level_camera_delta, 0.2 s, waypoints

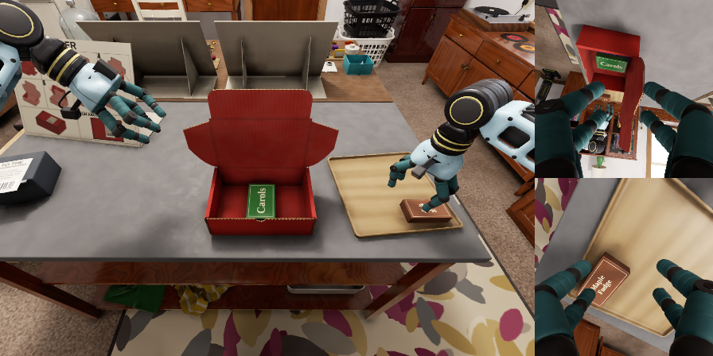R 334 435 344, 0 100 0, -61 0 79, 68, tips 18 -42 131, 19 43 131, -19 42 131, -19 -42 131. L -235 296 404, 65 76 0, -13 11 99, 40, tips 19 28 131, 19 -28 131, -19 -28 131, -19 28 131. Base. Head 0 49. Camera 1312, 0 75 66, 100 0 0

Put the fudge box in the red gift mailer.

R538509498500543499501t500500500i500500500m500500500r500500500 L500500500500499500500t500499500i500500500m500500500r500500500 B500500500 E499500
